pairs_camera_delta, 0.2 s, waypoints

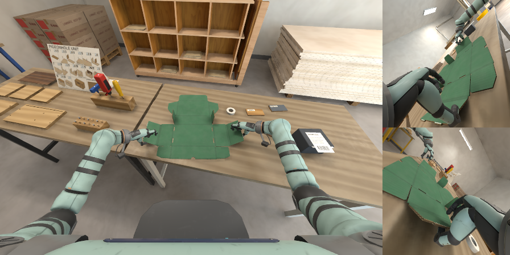R 246 27 709, -32 43 84, -80 -60 0, 18, tips 14 18 91, 14 60 92, 5 37 62. L -207 60 661, 32 40 86, -76 64 -1, 37, tips 13 -5 95, 13 -73 96, 5 -37 62. Base. Head 0 49. Camera 608, 0 -62 -78

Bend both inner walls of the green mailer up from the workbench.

R: position x=-5 y=-19 z=-23 rotation rx=-0.2 ry=-0.3 rz=+0.3 grip=-1 thumb thumb_x=+1 thumb_y=+0 thumb_z=+0 middle middle_x=+0 middle_y=-1 middle_z=+1 | L: position x=+140 y=+33 z=-39 rotation rx=+2.8 ry=-4.5 rz=-11.5 grip=-1 thumb thumb_x=+1 thumb_y=+0 thumb_z=+0 index index_x=+0 index_y=+0 index_z=+0 middle middle_x=+0 middle_y=+0 middle_z=+0 | base forward=+0 left=+0 turn_left=+0.0
